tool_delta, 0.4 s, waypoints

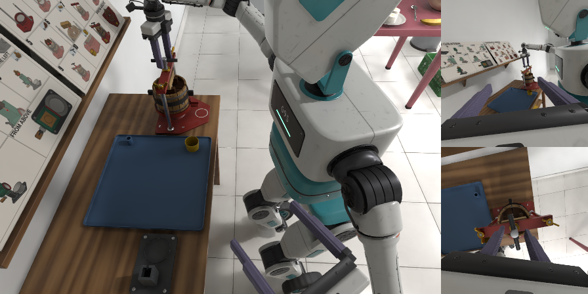R -230 635 946, 0 100 0, 38 0 92, 56. L 74 502 217, -55 7 83, 84 3 55, 128. Base. Camera 918, -2 78 63, 100 2 0

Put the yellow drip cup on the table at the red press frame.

R500500492500500502508 L500500500500500500500 B500500500
